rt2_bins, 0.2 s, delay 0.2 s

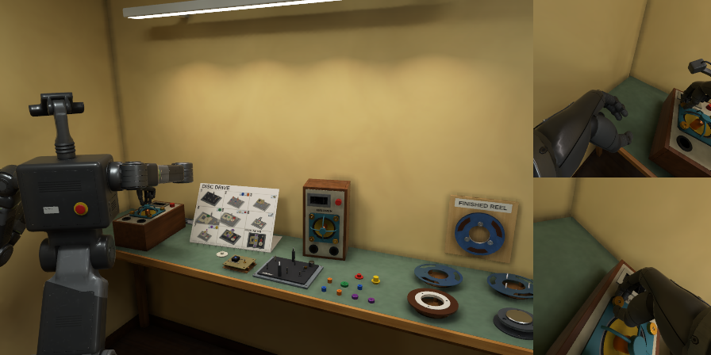R 558 -127 155, 1 1 -100, 93 -36 0, 15, tips 15 32 124, 24 62 125, 7 62 125, -10 41 57, -22 41 52. L 404 131 221, 25 -66 -71, -94 -35 0, 29, tips 15 -25 124, 24 -68 125, 6 -69 126, -10 -40 66, -21 -39 60. Base. Camera -1505 -611 836, 96 -7 -26, -8 -100 -2

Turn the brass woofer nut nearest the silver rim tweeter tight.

0 128 128 128 128 128 49 255 128 128 128 128 128 128 128 128 128 128 128 128 128 128 128 128 128 128 128 128 128 177 128 128 128 128 128 128 128 128 128 128 128 128 128 128 128 128 128 128
